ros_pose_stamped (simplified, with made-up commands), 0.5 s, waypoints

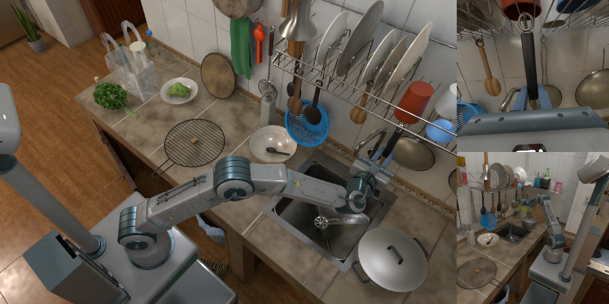R 722 -451 1178, 100 0 -1, 0 -100 0, 20. Camera -30 -522 2038, 41 43 -81, 67 -74 -5
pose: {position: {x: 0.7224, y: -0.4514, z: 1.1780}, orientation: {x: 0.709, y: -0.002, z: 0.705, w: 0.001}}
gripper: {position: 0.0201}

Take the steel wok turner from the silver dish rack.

pose: {position: {x: 0.6914, y: -0.4512, z: 1.1825}, orientation: {x: 0.709, y: -0.002, z: 0.706, w: 0.001}}
gripper: {position: 0.0004}
